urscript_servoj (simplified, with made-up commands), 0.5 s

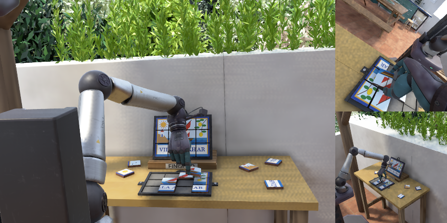R joints -7 42 -42 79 1 93 146, 456 -221 65, 6 -15 -99, -100 -7 -5, 32, tips 15 14 124, 14 77 125, 6 45 63, -10 42 56, -22 42 51. Torso joints 532. Base. Camera -634 -350 500, 96 17 -20, 16 -98 -6
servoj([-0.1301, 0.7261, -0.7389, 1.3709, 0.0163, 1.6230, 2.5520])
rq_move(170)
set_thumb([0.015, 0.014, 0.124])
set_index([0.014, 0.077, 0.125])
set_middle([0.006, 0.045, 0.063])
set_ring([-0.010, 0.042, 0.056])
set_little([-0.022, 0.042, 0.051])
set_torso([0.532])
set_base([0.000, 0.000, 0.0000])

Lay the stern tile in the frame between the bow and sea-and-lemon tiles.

servoj([-0.1567, 0.7987, -0.7190, 1.3237, 0.0334, 1.7625, 2.6007])
rq_move(210)
set_thumb([0.016, 0.037, 0.120])
set_index([0.017, 0.055, 0.120])
set_ring([-0.010, 0.043, 0.056])
